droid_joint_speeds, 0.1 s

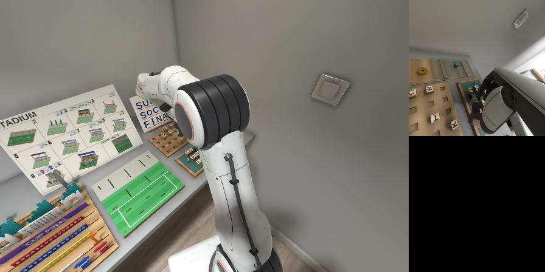R joints -9 22 93 -64 109 98, 564 -42 72, -1 0 -100, -47 -88 1, 4, tips 25 48 155, 25 86 156, 9 61 105, -14 57 93, -30 56 84. Torso joints 370. Camera 17 125 637, 66 -28 -70, -38 -92 0

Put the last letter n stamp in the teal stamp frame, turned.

[-0.21, 0.04, -0.06, -0.05, -0.33, -0.26, 0.97, 0.000, 0.000, 0.000, 0.000, 0.000, 0.000, 0.000, 0.000, 0.000, 0.000, 0.000, 0.000, 0.000, 0.000, 0.000, 0.000]
